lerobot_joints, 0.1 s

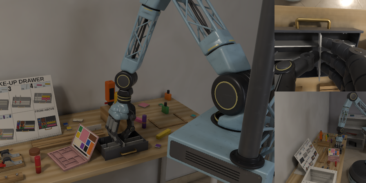R joints 17 40 17 128 -27 13 -44, 563 12 65, 4 9 -100, 40 91 10, 0, tips 0 -12 175, 30 9 178, 0 10 177, -30 10 178. Torso joints 537. Base. Camera -289 972 782, 58 -73 -36, -78 -63 3
{"j1.pos": 16.6, "j2.pos": 40.3, "j3.pos": 17.3, "j4.pos": 128.0, "j5.pos": -26.6, "j6.pos": 12.6, "j7.pos": -43.9, "grip.pos": 0, "thumb_x.pos": 0.0, "thumb_y.pos": -12.0, "thumb_z.pos": 175.4, "index_x.pos": 30.3, "index_y.pos": 8.7, "index_z.pos": 178.1, "middle_x.pos": 0.0, "middle_y.pos": 9.8, "middle_z.pos": 177.4, "ring_x.pos": -30.3, "ring_y.pos": 10.1, "ring_z.pos": 178.0, "t1.pos": 537.3, "forward.pos": 0.0, "left.pos": 0.0, "turn_left.pos": 0.0}

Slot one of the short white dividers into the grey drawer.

{"j1.pos": 18.6, "j2.pos": 38.1, "j3.pos": 19.5, "j4.pos": 128.4, "j5.pos": -25.7, "j6.pos": 14.9, "j7.pos": -44.7, "grip.pos": 0, "thumb_x.pos": 0.0, "thumb_y.pos": -1.9, "thumb_z.pos": 171.0, "index_x.pos": 30.3, "index_y.pos": 2.2, "index_z.pos": 175.6, "middle_x.pos": 0.0, "middle_y.pos": 5.4, "middle_z.pos": 175.7, "ring_x.pos": -30.3, "ring_y.pos": 4.4, "ring_z.pos": 176.2, "t1.pos": 537.3, "forward.pos": 0.2, "left.pos": 0.0, "turn_left.pos": 0.0}
